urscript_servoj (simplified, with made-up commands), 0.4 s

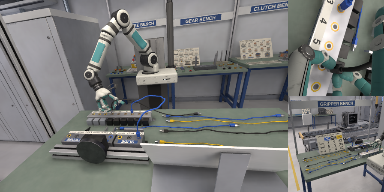R joints 46 29 114 42 53 -43, 471 -227 82, 29 46 -84, 84 -55 -1, 12, tips 0 -14 132, 98 -32 141, 6 11 131, -6 13 132, -98 -32 142. Torso joints 659. Base. Camera 1152 87 473, -90 -14 -41, -10 99 -11
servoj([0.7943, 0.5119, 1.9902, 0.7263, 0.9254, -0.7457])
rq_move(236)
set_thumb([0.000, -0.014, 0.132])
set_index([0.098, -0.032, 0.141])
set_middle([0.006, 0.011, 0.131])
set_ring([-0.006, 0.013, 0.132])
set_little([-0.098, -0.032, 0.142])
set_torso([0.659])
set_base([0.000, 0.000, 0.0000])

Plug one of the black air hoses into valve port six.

servoj([0.7948, 0.5143, 1.9925, 0.7299, 0.9193, -0.7527])
rq_move(255)
set_thumb([0.000, -0.004, 0.124])
set_index([0.100, -0.032, 0.140])
set_middle([0.002, 0.004, 0.125])
set_ring([-0.003, 0.004, 0.125])
set_little([-0.100, -0.032, 0.140])
set_base([0.000, 0.000, -0.0002])
